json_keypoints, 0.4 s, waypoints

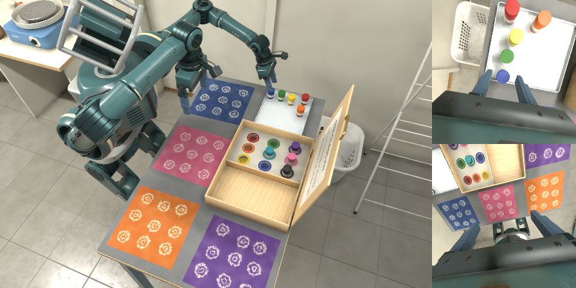R 352 -23 405, 0 0 -100, 0 -100 0, 110. L 476 452 82, 33 0 -94, 0 -100 0, 50. Base. Camera 710 -641 1091, -27 55 -79, 92 38 -5
{"right": {"points": [351.6, -23.8, 524.5, 351.7, 41.5, 404.7, 351.6, -88.5, 404.4]}, "left": {"points": [436.2, 451.9, 195.6, 476.1, 417.1, 82.3, 475.9, 487.6, 82.5]}, "base": [0.0, 0.0, 0.000]}

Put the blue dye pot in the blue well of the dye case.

{"right": {"points": [351.5, -23.7, 524.6, 351.6, 41.6, 404.7, 351.6, -88.4, 404.4]}, "left": {"points": [435.9, 451.9, 156.2, 475.9, 417.2, 42.9, 475.5, 487.7, 43.1]}, "base": [-0.1, 0.0, 0.000]}
